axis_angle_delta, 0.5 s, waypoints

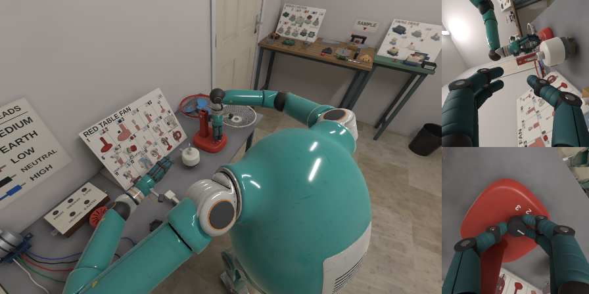R 526 -58 62, 1 2 -100, -96 28 0, 21, tips 0 -19 145, 12 18 146, -12 20 147. L 362 252 177, 46 -89 0, 31 16 -94, 36, tips 0 27 145, 12 -26 146, -12 -26 147. Base. Camera -169 351 796, 59 -38 -71, -52 -86 2

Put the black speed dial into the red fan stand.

right position: -0.3 -0.1 -0.2; rotation: 0.48 -0.42 -0.77 5.0; gripper: 0.6; thumb: 0.0 2.3 -1.0; index: 0.0 -1.8 -0.7; middle: 0.0 -2.0 -0.8
left position: 0.0 -0.1 0.0; gripper: 3.6; thumb: 0.0 0.0 0.0; index: 0.0 0.0 0.0; middle: 0.0 0.0 -0.1
base: 0.0 0.0 0.0
